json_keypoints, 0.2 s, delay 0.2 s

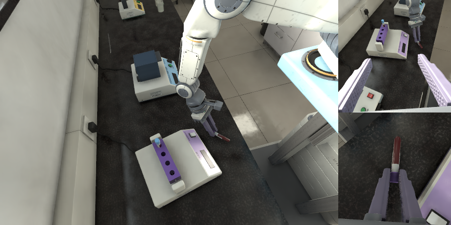R 581 -201 833, -32 36 -88, 74 67 1, 14. L 559 207 1199, 35 -75 -55, -91 -42 0, 80. Camera 756 95 1485, -3 -56 -83, -97 22 -12
{"right": {"points": [619.3, -244.6, 938.5, 568.2, -213.0, 833.2, 593.6, -189.7, 833.4]}, "left": {"points": [517.2, 297.1, 1265.8, 514.0, 185.4, 1199.3, 604.6, 227.7, 1199.1]}}

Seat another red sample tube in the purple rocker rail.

{"right": {"points": [618.1, -215.3, 1014.0, 589.5, -198.4, 898.2, 601.6, -182.2, 899.4]}, "left": {"points": [517.0, 297.2, 1265.9, 513.8, 185.5, 1199.5, 604.4, 227.8, 1199.2]}}
